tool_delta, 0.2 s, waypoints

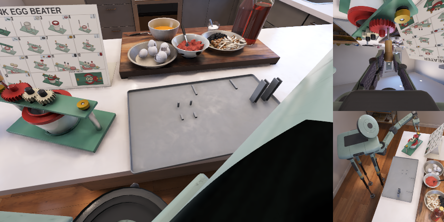R -461 202 310, 81 35 47, -50 0 86, 23. Base. Head -40 50. Camera 428, 0 77 64, 100 0 0

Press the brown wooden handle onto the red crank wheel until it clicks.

R507500503500500500477 B500500500
